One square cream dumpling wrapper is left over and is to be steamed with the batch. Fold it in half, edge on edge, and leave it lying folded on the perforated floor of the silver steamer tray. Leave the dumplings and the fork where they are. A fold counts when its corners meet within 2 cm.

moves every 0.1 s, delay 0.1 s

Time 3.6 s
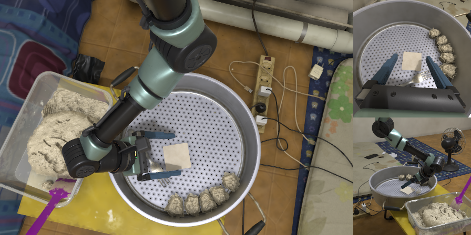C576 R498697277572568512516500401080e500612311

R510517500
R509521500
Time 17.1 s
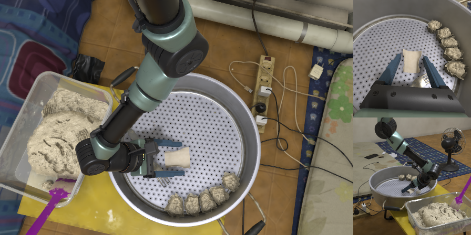C576 R502707275573568506508500400062e497613309

R500500501
R500500501500500500496
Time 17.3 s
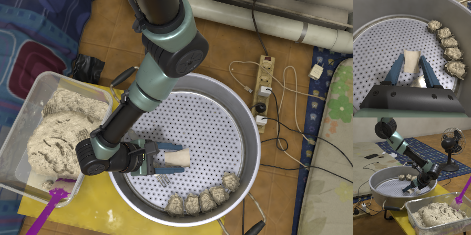C576 R502707275573568506508500400044e497613309

hold
hold
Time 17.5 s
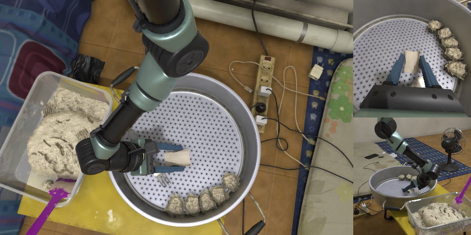C576 R502707276573568506508500400042e497613309

hold
R500498500
R500497500
R500497500
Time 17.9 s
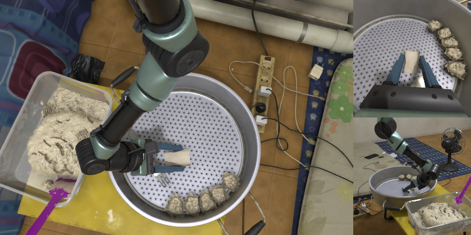C576 R502707276573568506508500400042e498613309

R500498500500500500492
R500498500
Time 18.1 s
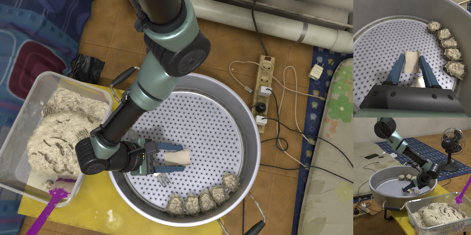C576 R502706276573568506508500400042e498613309

R500498500500500500490
R500498500
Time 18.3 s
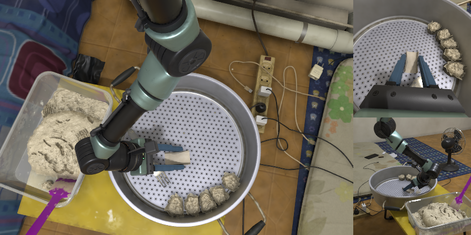C576 R502706276573568506508500400034e498613309

hold
R500499500
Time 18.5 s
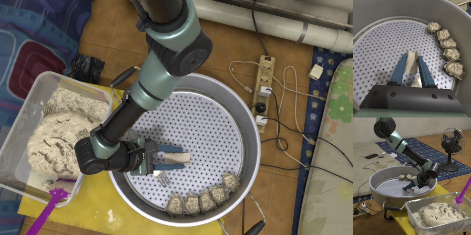C576 R502705276573568506508500400031e499613309

R500499500500500500490
hold
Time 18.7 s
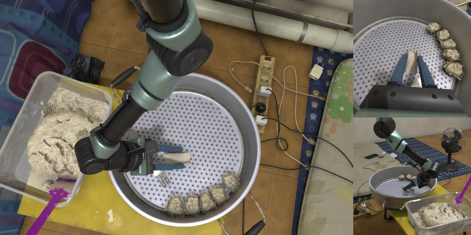C576 R502705276573568506508500400031e499613310

R501500500500500500497
hold
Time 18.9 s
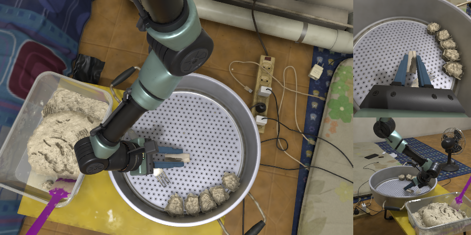C576 R502705276573568506508500400021e499613310

R500500500
hold
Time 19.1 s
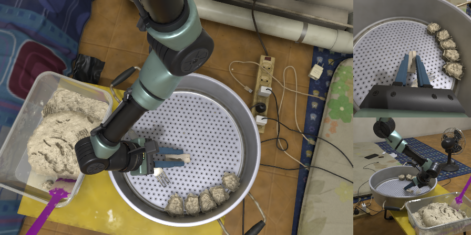C576 R502705276573568506508500400018e499613310

hold
R500500500500500500532
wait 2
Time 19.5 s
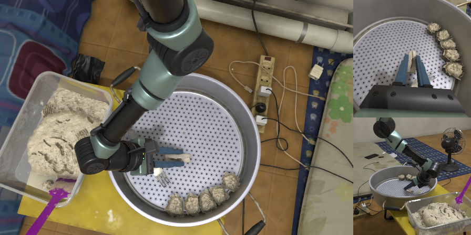C576 R502705276573568506508500400025e499613310

hold
hold
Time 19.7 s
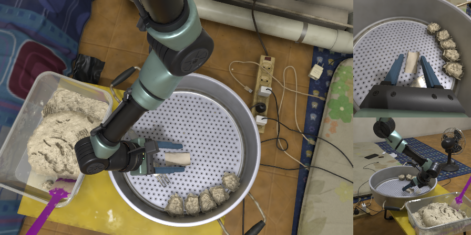C576 R502705276573568506508500400050e499613310

hold
R500501500
R500504500
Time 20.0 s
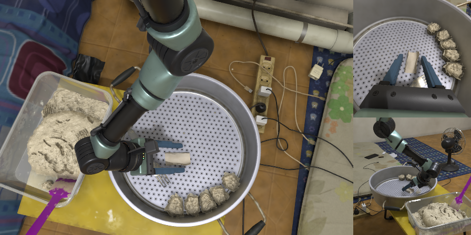C576 R502705276573568506508500400050e499613310

R500505500
R499505500
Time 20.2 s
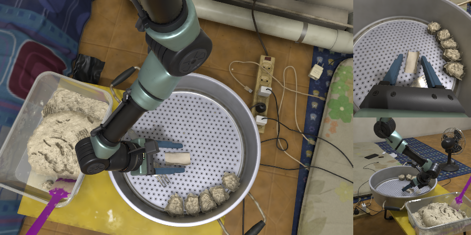C576 R502706276573568506508500400050e499613309

R499504500
hold
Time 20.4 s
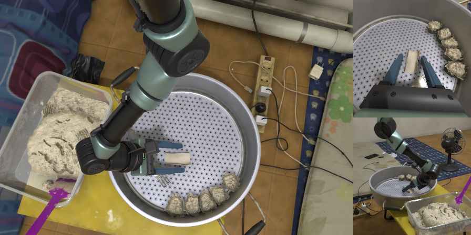C576 R502707276573568506508500400050e498613309

hold
R503500499500504500500
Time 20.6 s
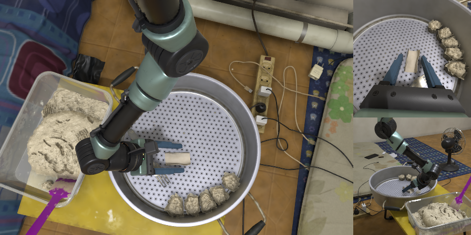C576 R502707276573568506508500400050e497613309

R507500499500508500494
R508500499
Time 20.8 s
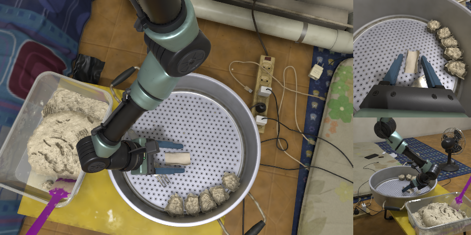C576 R503707275573568503504500400050e498613309

R506500499
R504500500
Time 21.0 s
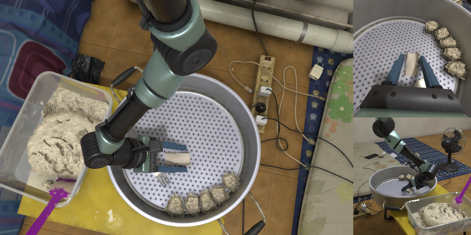C576 R504707275573568501501500400044e500612310

R502500500500500500500
hold
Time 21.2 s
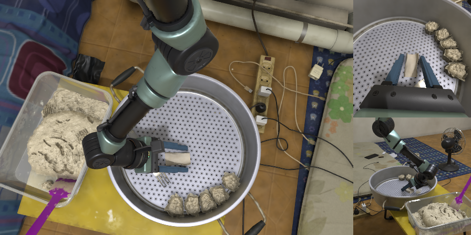C576 R505707275573568501501500400044e501612310

R500500500500500500488
hold
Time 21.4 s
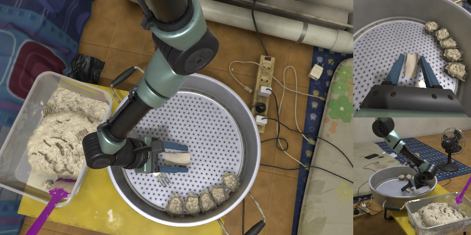C576 R505707275573568501501500400044e501612310

hold
hold
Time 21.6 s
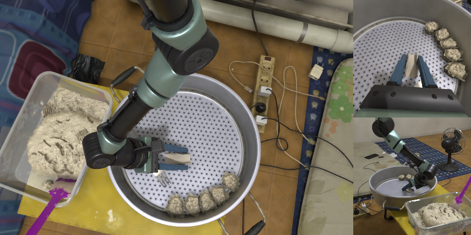C576 R505707275573568501501500400033e501612310

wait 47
R500499500
R500498500500500500490
R500497500500500500490
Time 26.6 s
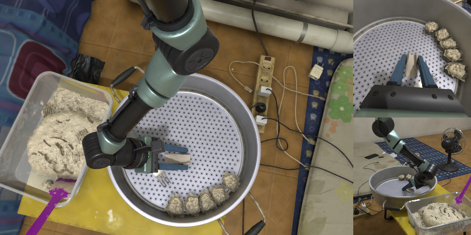C576 R505707275573568501501500400032e501612310

R500498500500500500490
R500499500
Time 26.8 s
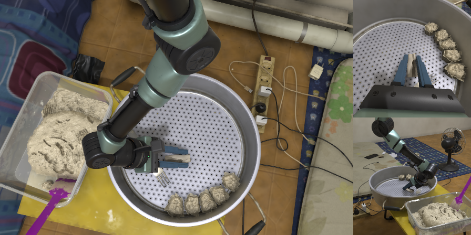C576 R505706275573568501501500400017e502612310

R500499500500500500503
R500499500500500500495
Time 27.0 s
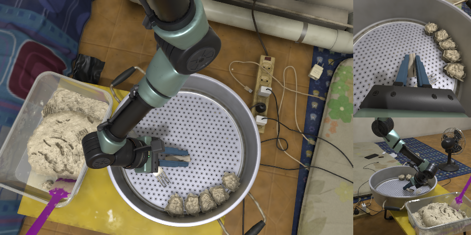C576 R505706275573568501501500400017e502612310

R500499500500500500490
hold
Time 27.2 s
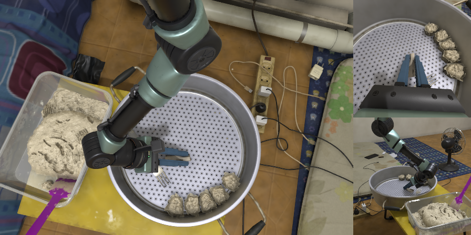C576 R505706275573568501501500400010e502612310

R499499500500500500504
hold
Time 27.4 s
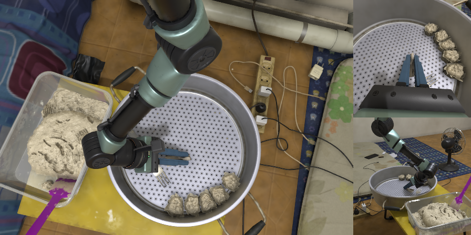C576 R505706275573568501501500400010e502612310

R500500500
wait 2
R500500500500500500533
